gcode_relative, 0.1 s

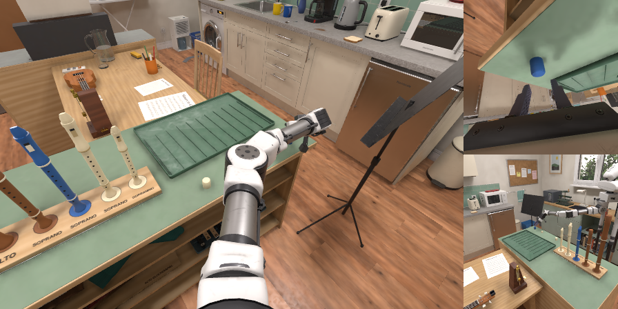R 1020 -211 63, 68 15 -72, -22 98 0, 40. Base. Camera 252 4 645, 73 3 -69, 5 -100 0

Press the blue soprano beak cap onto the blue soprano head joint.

G91 G1 X0.0 Y0.1 Z-7.5
